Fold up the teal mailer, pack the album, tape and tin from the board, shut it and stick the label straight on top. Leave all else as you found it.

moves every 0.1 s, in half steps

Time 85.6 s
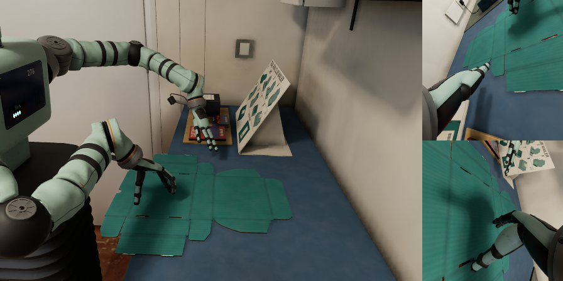C525 R465615428516596475577504563081t513490603i518589604m504589606e427577349 L493613506489599512442484580025t547413563i522380582m503371586e428549563

R479500561492468483500 L534500503496514496500
R480508557493470484500 L533502501496516496500
R484524547494476489500 L531504500497516494500
R489534534496484493500 L531506497497514494500
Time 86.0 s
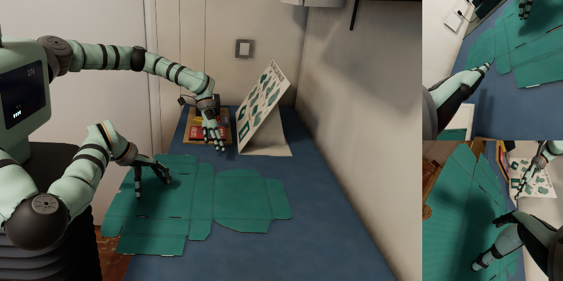C525 R462619439530592475563500577081t513490603i518589604m504589606e429581357 L501614506493599510451488586025t547413563i522380582m503371586e431553559

R493528516499492496500 L530508496496514496500
R496518501500498492500 L528510494496516496500
R493508499500500480500 L528510494496516496500
R490502499499500470500 L527512493496514496500
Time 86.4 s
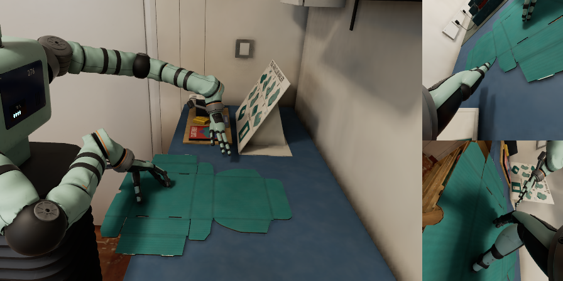C525 R462622441541588474561494579081t511489603i517590604m504589606e427585359 L508617505496600507462492592025t547413563i522380582m503371586e436558552

R492502497499500465500 L525514492496514496500
R492502497499500465500t502500500 L525518492497516497500
R492502497499500465500e482518499 L524520490497516497500
R493502499500500469500t503500500e487512499 L520518477496516499500
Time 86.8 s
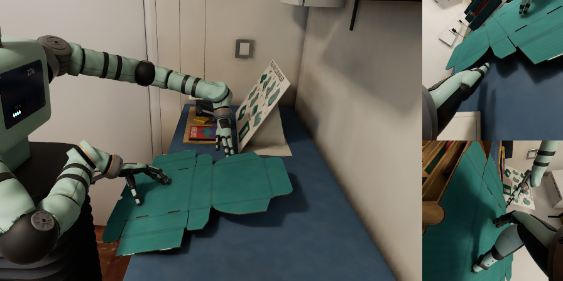C525 R461622441562574473558481579081t511489603i518590604m504589606e423591359 L513622503498600504473496596025t547413563i522380582m503371586e440563543

R494502497 L513514453494516497500
Rt504501500 L507512434496516496500
R500500497501500499500 L507508425496516499500
R501500499501500504500 L504506436496514499500
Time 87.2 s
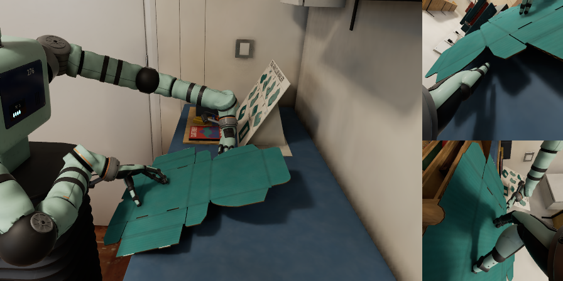C525 R461623441564572473557478579081t511489602i517590604m504589606e422592359 L516625489499600499485501599025t547413563i522380582m503371586e445565528

R504500496501500518500t505501501 L500502466
R506500497501500530500t506501501i501499501 L499498490
R507500499503500534500i501498501
R508502500501500535500i502497501
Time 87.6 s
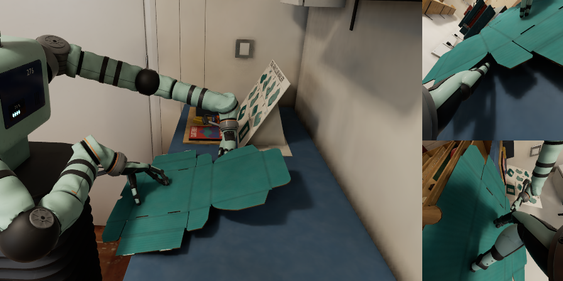C525 R461622441548584475560489579081t514489603i516590604m503589606e424589359 L516626486500600499487501599025t547413563i522380582m503371586e446566524

R508504497500502537500t503501500m500500499e525470500
R508504497497502534500i503497501
R507506499489502528500t498500500
R506508500483502520500t497499500i504496502 Li501499500
